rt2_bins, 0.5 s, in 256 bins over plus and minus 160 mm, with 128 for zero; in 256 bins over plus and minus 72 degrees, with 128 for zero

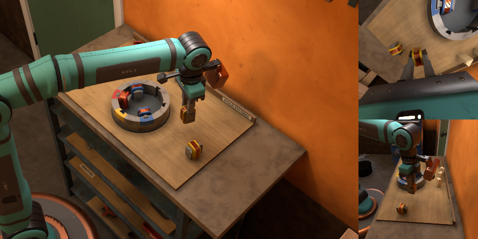R 637 -47 154, 0 0 -100, 7 100 0, 24. Camera 119 -855 1197, 34 56 -76, 88 -47 5

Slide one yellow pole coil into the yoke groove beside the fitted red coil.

0 85 172 128 128 128 198 255
